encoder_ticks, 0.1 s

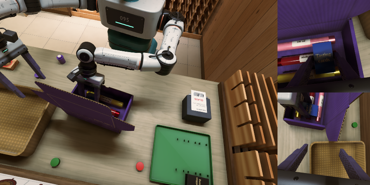R joints 107 30 -79 54 -79 98 -62, 616 -203 1042, 18 27 -94, 98 -1 19, 95. L joints 95 6 -84 80 -105 91 72, 546 -26 900, 33 0 -94, 0 -100 0, 63. Torso joints 249. Base. Camera 770 248 1555, -47 -9 -88, -32 94 8
3268,2385,1152,2665,1144,3160,1342,95,3132,2119,1091,2954,859,3089,2872,63,249,0,0,2048

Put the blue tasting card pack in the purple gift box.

3268,2385,1152,2665,1144,3160,1342,95,3132,2119,1092,2954,859,3089,2872,70,249,0,0,2048
